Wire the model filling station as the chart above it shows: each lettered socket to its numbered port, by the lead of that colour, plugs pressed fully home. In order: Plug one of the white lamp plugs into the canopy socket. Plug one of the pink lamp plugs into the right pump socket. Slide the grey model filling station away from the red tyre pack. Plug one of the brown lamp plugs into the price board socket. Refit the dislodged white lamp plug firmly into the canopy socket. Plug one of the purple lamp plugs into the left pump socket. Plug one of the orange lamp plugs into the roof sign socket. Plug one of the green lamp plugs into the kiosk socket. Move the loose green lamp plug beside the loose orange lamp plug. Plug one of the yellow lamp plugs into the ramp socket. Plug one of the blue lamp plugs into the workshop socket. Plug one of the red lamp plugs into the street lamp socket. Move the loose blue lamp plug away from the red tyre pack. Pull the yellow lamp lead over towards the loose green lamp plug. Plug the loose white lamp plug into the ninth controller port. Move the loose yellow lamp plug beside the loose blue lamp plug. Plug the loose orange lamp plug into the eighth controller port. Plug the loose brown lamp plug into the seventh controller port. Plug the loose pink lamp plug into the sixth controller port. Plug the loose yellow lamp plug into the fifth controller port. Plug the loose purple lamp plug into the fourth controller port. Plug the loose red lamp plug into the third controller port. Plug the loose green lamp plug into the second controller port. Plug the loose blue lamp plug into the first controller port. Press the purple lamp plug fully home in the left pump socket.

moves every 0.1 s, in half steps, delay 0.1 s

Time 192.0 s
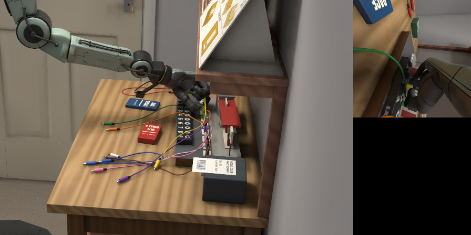C526 R532703690570558459551500586017t522531628i523583630m508551587r487548578e400638673

R484478510t500497500
R480472512t500502499i500499500
R472470511500500502500
R458472487496504512500t500502500
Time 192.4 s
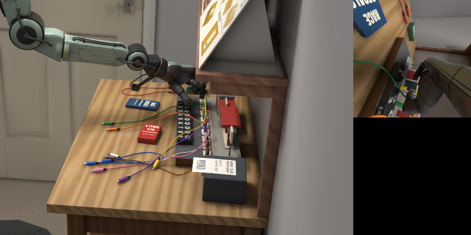C526 R527697693570558459550500586023t522527628i523585630m507552589r487548579e392640673

R445480461492508524500
R441486441491508532500
R441490431491510540500t500501500
R439496427491510544500
